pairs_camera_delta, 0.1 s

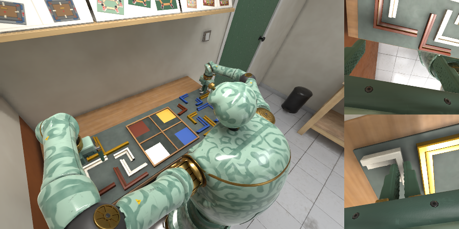R 260 -193 1260, -8 71 70, 60 59 -53, 9. L -312 187 552, -7 70 71, 80 -39 46, 110. Base. Camera 773, 7 -70 -71

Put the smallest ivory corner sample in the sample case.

R: position x=+1 y=-8 z=-9 rotation rx=+0.1 ry=+0.0 rz=+0.0 grip=-9 | L: position x=+0 y=+0 z=+0
